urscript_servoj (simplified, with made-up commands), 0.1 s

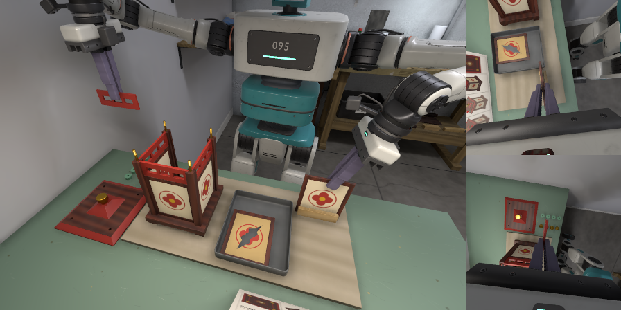R joints 122 63 -99 94 -74 108 116, 437 -372 318, 0 0 -100, -99 -11 0, 5. L joints 111 69 -113 122 -76 68 -34, 383 221 154, 4 -31 -95, -99 -11 0, 9. Torso joints 371. Base. Camera 840 122 552, -73 -28 -62, -37 93 1
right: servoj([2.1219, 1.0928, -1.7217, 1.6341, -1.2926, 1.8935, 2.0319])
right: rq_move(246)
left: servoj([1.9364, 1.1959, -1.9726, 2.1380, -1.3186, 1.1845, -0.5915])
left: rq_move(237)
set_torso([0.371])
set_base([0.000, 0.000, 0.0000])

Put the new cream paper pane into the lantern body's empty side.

right: rq_move(255)
left: rq_move(254)
set_base([0.000, 0.000, -0.0002])
